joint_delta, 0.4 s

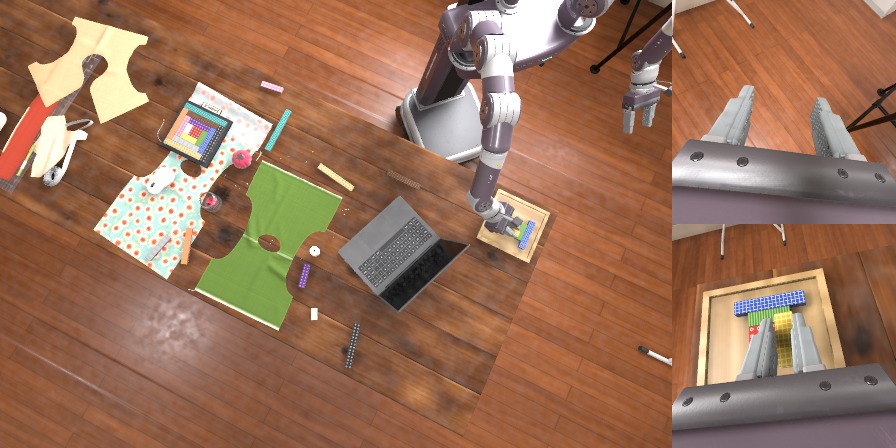R joints 18 56 21 64 -100 -45 -126, 652 -216 916, 55 56 -62, 71 -71 -1, 20. L joints 33 7 65 99 144 44 7, 452 329 924, 78 1 -62, 2 -100 0, 62. Torso joints 730. Base. Camera 629 -826 2226, -14 4 -99, 32 95 -1

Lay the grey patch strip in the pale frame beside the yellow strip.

R500535502473512505488480
